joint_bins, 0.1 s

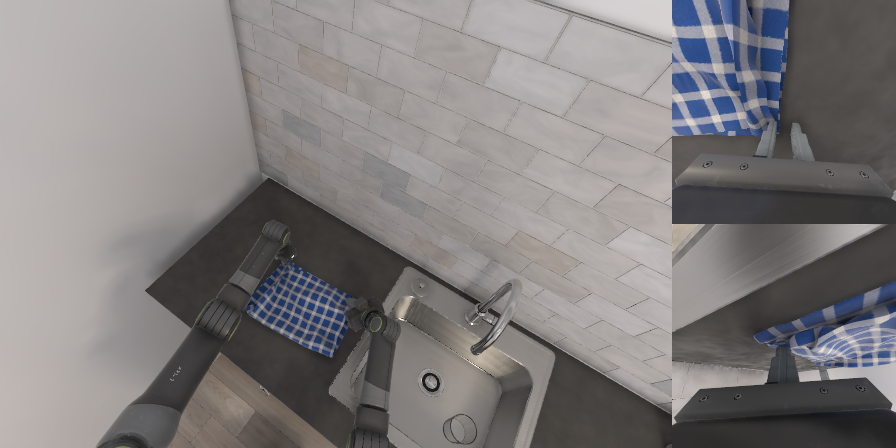R joints 60 -11 34 38 -59 -55, 719 123 199, 30 67 -68, -91 41 -1, 0. L joints 61 26 30 16 -87 -10, 716 408 189, 10 8 -99, 0 100 9, 20. Torso joints 761. Camera 313 -25 1267, 49 28 -83, 56 -83 6

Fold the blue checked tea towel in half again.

128 128 126 129 129 126 0 128 128 128 128 128 128 47 128
